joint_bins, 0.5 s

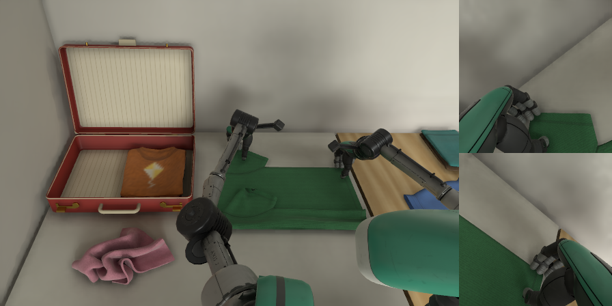R joints 100 7 -78 52 56 -63 36, 743 12 16, 1 0 -100, 98 20 1, 31, tips 15 24 124, 21 70 126, 4 70 126, -12 71 121, -27 73 109. L joints 87 34 -50 54 45 -68 25, 768 328 16, 0 -1 -100, -98 -20 0, 36, tips 15 -21 124, 21 -72 125, 4 -72 125, -13 -72 121, -28 -75 109. Torso joints 124. Base. Camera -128 254 769, 76 10 -65, 16 -99 4

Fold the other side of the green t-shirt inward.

127 132 128 136 126 126 132 31 128 133 128 128 121 128 128 121 128 128 122 128 128 122 128 124 132 128 136 128 126 131 49 128 124 128 128 134 128 128 134 128 128 134 128 128 135 128 128 128 128 128
